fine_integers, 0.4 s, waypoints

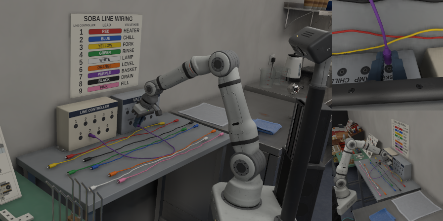R 520 -357 59, 31 -26 -91, 65 76 0, 13. Base. Camera 436 1271 681, -3 -95 -32, -100 0 9
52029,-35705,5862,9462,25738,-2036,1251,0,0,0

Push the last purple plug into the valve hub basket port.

53750,-37141,5810,9429,25781,-2031,0,-4,-5,6
